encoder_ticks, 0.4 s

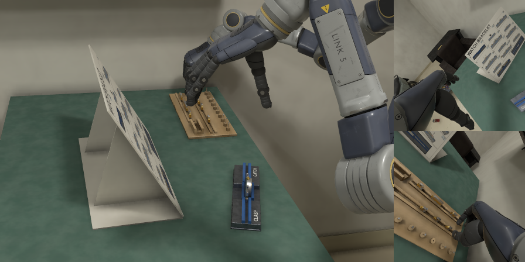R joints 53 53 -47 55 53 -62 -44, 613 -450 61, 7 -16 -99, 93 37 0, 7, tips 15 31 125, 15 62 125, 6 43 75, -10 40 66, -21 39 59. L joints 60 71 -35 111 63 -115 23, 437 320 342, 0 0 -100, -100 0 0, 96, tips 15 12 123, 21 -106 124, 4 -106 125, -13 -107 122, -28 -104 102. Torso joints 588. Base. Camera 370 1132 676, 13 -89 -44, -99 -16 3
2649,2654,1516,2679,2651,1344,1546,7,15,31,125,15,62,125,6,43,75,-10,40,66,-21,39,59,2729,2859,1651,3315,2760,742,2310,96,15,12,123,21,-106,124,4,-106,125,-13,-107,122,-28,-104,102,588,0,0,2048

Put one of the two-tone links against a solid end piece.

2650,2651,1515,2685,2647,1345,1550,7,15,31,124,15,63,125,6,43,75,-10,40,66,-21,39,59,2729,2859,1651,3315,2760,742,2310,96,15,12,123,21,-106,124,4,-106,125,-13,-107,122,-28,-104,102,588,0,0,2048
